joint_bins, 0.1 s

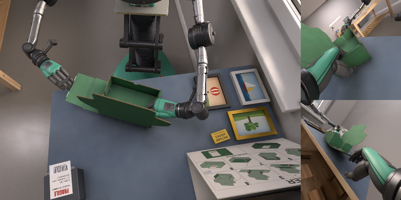R joints 1 58 -1 96 137 -49 -86, 495 -283 871, 38 55 -74, 42 61 67, 41, tips 15 18 124, 20 71 125, 4 76 125, -12 77 122, -28 79 109. L joints 65 15 -27 39 90 -95 -93, 587 109 842, -6 -37 -93, 18 91 -38, 5, tips 18 -37 124, 20 -56 124, 4 -57 123, -12 -57 121, -28 -59 110. Torso joints 225. Base. Camera 881 113 1626, -40 -3 -92, -8 100 0

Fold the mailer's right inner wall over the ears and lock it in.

129 127 126 130 126 130 130 126 128 127 128 128 130 128 128 130 128 128 130 128 129 130 128 127 129 126 133 126 129 131 0 128 128 128 128 128 128 128 128 128 128 128 128 128 128 128 128 128 128 128
